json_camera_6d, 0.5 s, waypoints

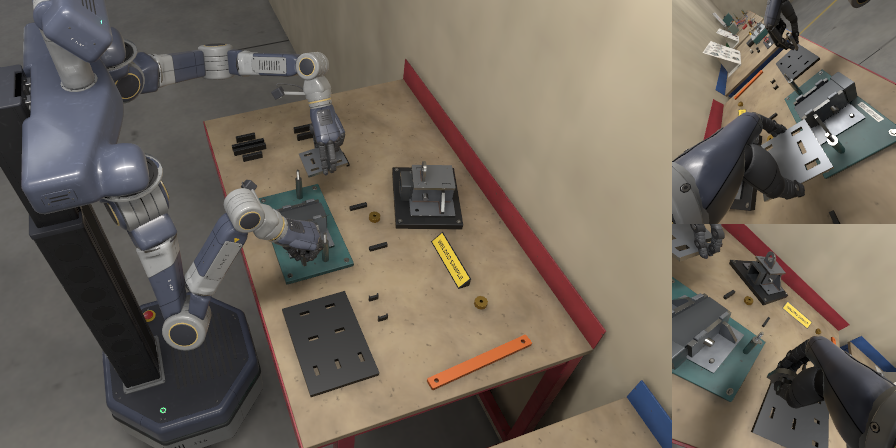R -77 71 1325, 0 65 76, 95 -24 21, 3, tips 15 37 123, 24 55 126, 5 56 125, -10 43 55, -22 41 51. L -35 -178 1540, 0 65 76, -33 -72 61, 83, tips 15 1 124, 24 -97 127, 6 -96 125, -10 -43 56, -22 -42 51. Base. Camera 1197, 0 -65 -76
{"right": {"position": [-0.077, 0.071, 1.325], "rotation": [-0.316, -0.718, 0.620, 0.949, -0.239, 0.207], "gripper": 0.003, "thumb": [0.015, 0.037, 0.123], "index": [0.024, 0.055, 0.126], "middle": [0.005, 0.056, 0.125], "ring": [-0.010, 0.043, 0.055], "little": [-0.022, 0.041, 0.051]}, "left": {"position": [-0.035, -0.178, 1.540], "rotation": [-0.945, 0.252, -0.208, -0.327, -0.720, 0.612], "gripper": 0.083, "thumb": [0.015, 0.001, 0.124], "index": [0.024, -0.097, 0.127], "middle": [0.006, -0.096, 0.125], "ring": [-0.010, -0.043, 0.056], "little": [-0.022, -0.042, 0.051]}, "base": [0.000, 0.000, 0.000]}

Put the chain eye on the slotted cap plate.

{"right": {"position": [-0.080, 0.067, 1.327], "rotation": [-0.318, -0.719, 0.617, 0.948, -0.240, 0.209], "gripper": 0.000, "thumb": [0.016, 0.050, 0.118], "index": [0.022, 0.046, 0.122], "middle": [0.005, 0.048, 0.121], "ring": [-0.010, 0.044, 0.055], "little": [-0.021, 0.041, 0.051]}, "left": {"position": [-0.072, -0.081, 1.472], "rotation": [-0.945, 0.254, -0.206, -0.327, -0.717, 0.615], "gripper": 0.068, "thumb": [0.017, -0.036, 0.122], "index": [0.022, -0.086, 0.128], "middle": [0.006, -0.079, 0.124], "ring": [-0.010, -0.043, 0.055], "little": [-0.021, -0.042, 0.051]}, "base": [0.000, 0.000, 0.000]}
